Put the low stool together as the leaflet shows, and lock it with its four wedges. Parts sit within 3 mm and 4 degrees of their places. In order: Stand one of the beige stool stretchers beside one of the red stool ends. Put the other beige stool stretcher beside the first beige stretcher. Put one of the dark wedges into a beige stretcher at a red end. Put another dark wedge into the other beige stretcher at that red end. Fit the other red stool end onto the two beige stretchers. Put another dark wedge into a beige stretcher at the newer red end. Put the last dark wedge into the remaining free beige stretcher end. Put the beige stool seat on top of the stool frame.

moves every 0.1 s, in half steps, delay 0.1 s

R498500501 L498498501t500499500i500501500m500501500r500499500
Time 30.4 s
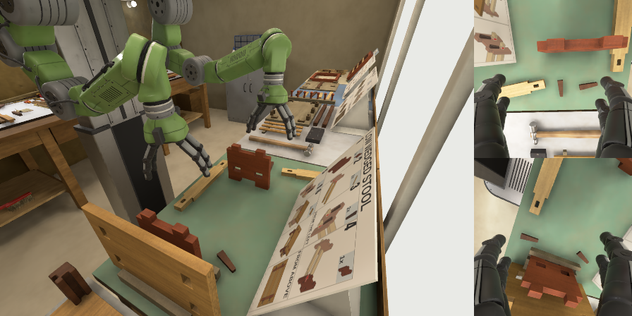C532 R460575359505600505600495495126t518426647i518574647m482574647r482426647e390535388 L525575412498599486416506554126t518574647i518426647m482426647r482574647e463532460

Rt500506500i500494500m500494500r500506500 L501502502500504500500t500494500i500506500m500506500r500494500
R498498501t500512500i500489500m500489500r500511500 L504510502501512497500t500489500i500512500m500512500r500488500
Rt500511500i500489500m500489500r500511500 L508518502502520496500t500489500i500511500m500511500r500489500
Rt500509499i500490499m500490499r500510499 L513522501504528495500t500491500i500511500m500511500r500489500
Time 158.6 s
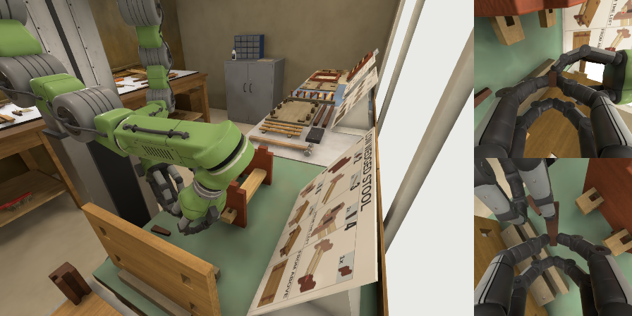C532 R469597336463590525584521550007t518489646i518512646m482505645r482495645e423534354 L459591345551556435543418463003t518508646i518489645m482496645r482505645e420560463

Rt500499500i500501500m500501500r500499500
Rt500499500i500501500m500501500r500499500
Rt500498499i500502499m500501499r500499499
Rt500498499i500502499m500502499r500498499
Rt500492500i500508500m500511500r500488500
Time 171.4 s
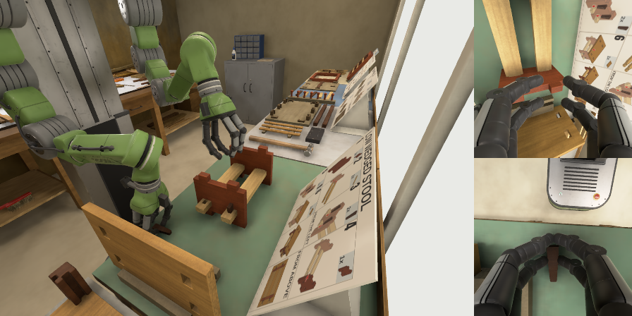C532 R436617354484598507540500592000t519495646i518508647m482514646r482485646e374557378 L491570371524592468581463455026t518521646i518479646m482479647r482521647e434547446

R510498522m500495498r500505499
hold
hold
hold
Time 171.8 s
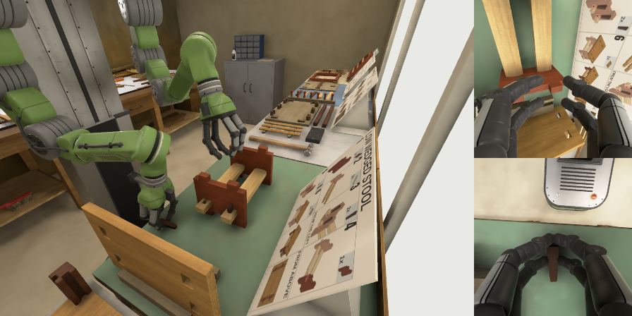C532 R438617358484598507540500592000t519495646i518507647m482514646r482485646e375557377 L491570371524592468581463455026t518521646i518479646m482479647r482521647e434547446

hold
Rt500503499i500496498
R502500499
hold
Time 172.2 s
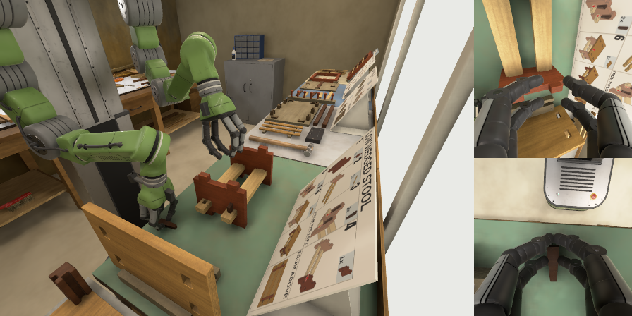C532 R438617358484598507540500592000t519495646i518508646m482514646r482485647e375557377 L491569371524592468581463455026t518521646i518479646m482479647r482521647e434547446

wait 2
Rt500501499i500497499m500497499r500504499
Rt500493500i500504500m500501500r500500499
Rt500486500i500512500m500505500r500495500
Rt500485500i500514500m500506500r500494500
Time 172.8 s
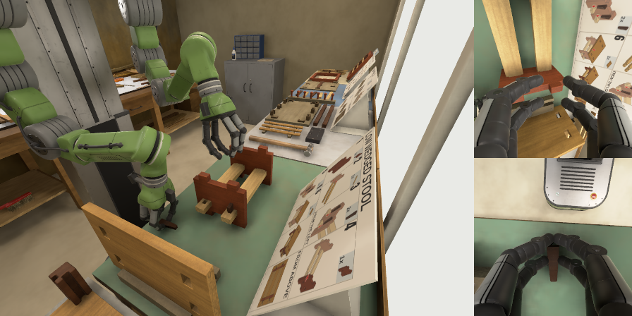C532 R439617358484598507540500592003t519491646i518509646m482515646r482485646e375557377 L491569371524592468581463455026t518521646i518479646m482479647r482521647e434547446

Ri500510500m500506500r500494500
Rr500497500
Rt500499500i500501500m500502500
hold
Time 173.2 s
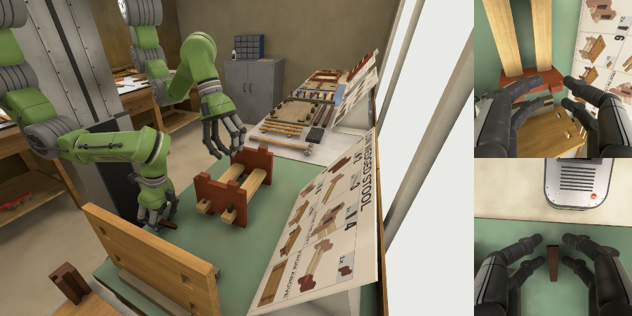C532 R439617358484598507540500592027t519478646i518521646m482521646r482479646e375557377 L491570371524592468581463455026t518521646i518479646m482479647r482521647e434547446

R505500497499500498500t500501500
R517500493496500493500
R527502489495500489500
R530502487495500489500
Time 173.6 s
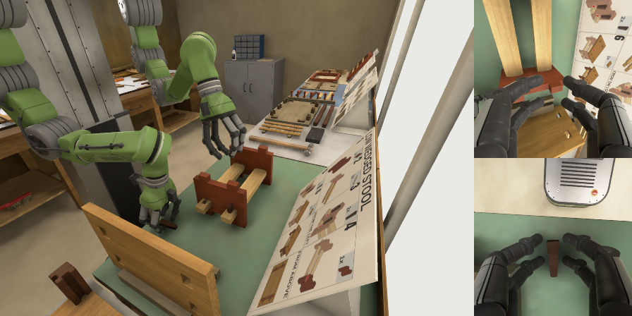C532 R442617356488599505540501592026t519479646i518521646m482521646r482479646e376558377 L491569371524592468581463455026t518521646i518479646m482479647r482521647e434547446

R532502486495500489500
R530502487495500489500
R529502486496500486500m500500501
R527502487497500488500m500500501
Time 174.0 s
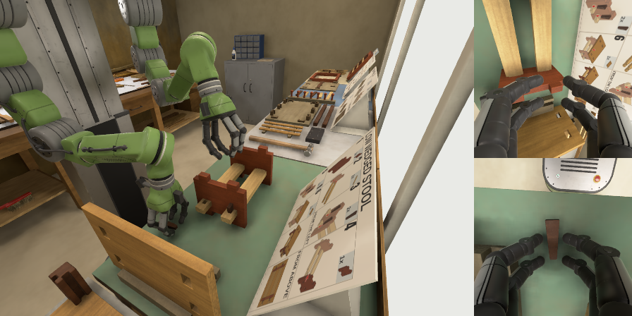C532 R448618353495600502540500592026t519479646i518521646m482521646r482479646e378559376 L491570371524592468581463455026t518521646i518479646m482479647r482521647e434547446

R521502491497500492500r500499501
R508502497498500497500m500501501
hold
R498500501
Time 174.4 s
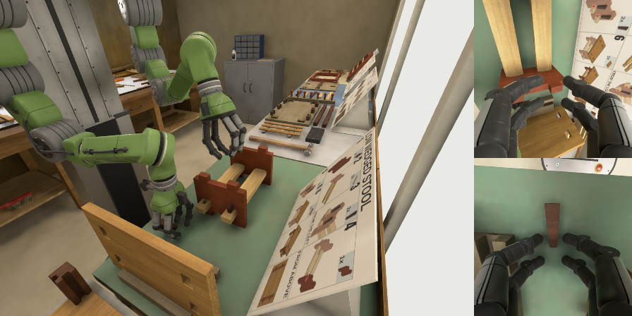C532 R452618352500600500540500592026t519479646i518521646m482520647r482479647e379559376 L491569371524591468581463455026t518521646i518479646m482479647r482521647e434547446

hold
Rt500504500i500496500m500495500r500505500
hold
Rt500504500i500496500m500494500r500505500
Rt500504500i500496500m500495500r500505500
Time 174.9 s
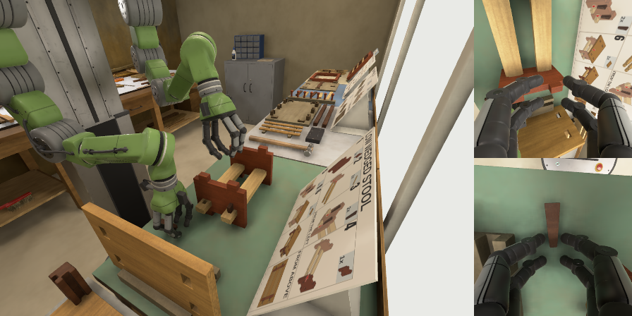C532 R452618352500600500540500592019t519483646i518518646m482517647r482483647e379559376 L491570371524592468581463455026t518521646i518479646m482479647r482521647e434547446

Rt500504500i500496500m500495500r500505500
Rt500504500i500496500m500494500r500505500
Rt500504500i500496500m500495500r500505500
Rt500499500i500498500m500495500r500505500
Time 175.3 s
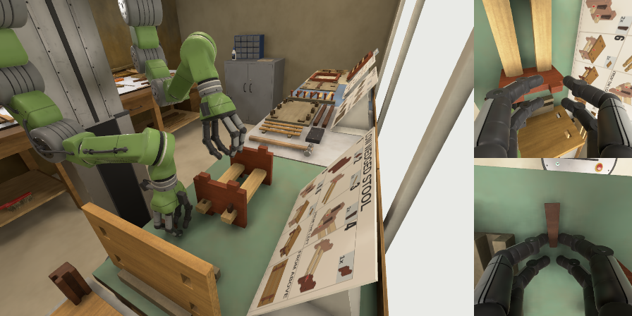C532 R452618352500600500540500592011t519487647i518514647m482511647r482488647e379559376 L491569371524592468581463455026t518521646i518479646m482479647r482521647e434547446

Rt500499500i500501500m500494500r500505500
Rr500505500
Rt500507497i500491496m500492496r500508496
R498502501t500514495i500481492m500484491r500516491
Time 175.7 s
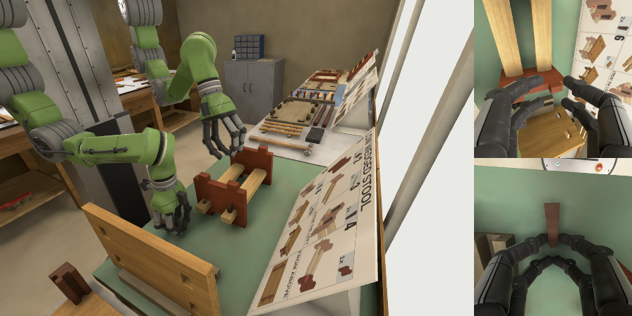C532 R452618352500600500540500592012t519487647i518515647m482507647r482493647e379559376 L491569371524592468581463455026t518521646i518479646m482479647r482521647e434547446

Rt500518492i500474488m500477486r500523486
Ri500476488m500478487
R498488501
R500470500500502500500r500521488
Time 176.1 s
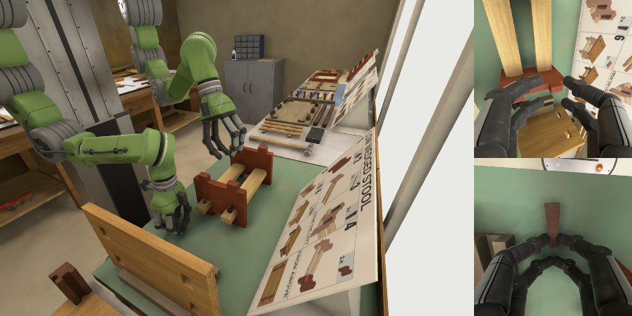C532 R452618352500600500540500592007t519489646i518512646m482505645r482495645e379559376 L491570371524592468581463455026t518521646i518479646m482479647r482521647e434547446

R507452493503508505500
R518442483506514513500
R526440473509520518500
R529446468512524521500
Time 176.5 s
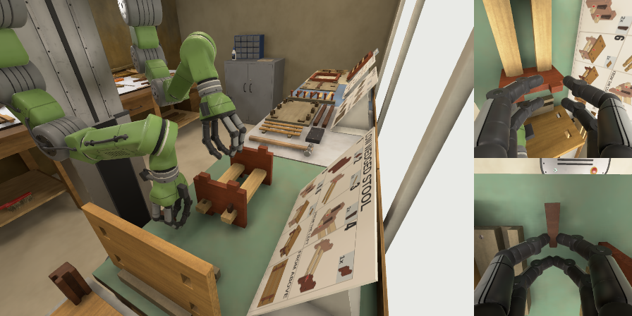C532 R455606348493600504548500588007t519489646i518512646m482505645r482495645e388555372 L491569371524591468581463455026t518521646i518479646m482479647r482521647e434547446

R532454469513526523500
R533458471513526523500
R533464471512524521500 L489496498498500497500
R534470472512524521500 L475492488495504489500
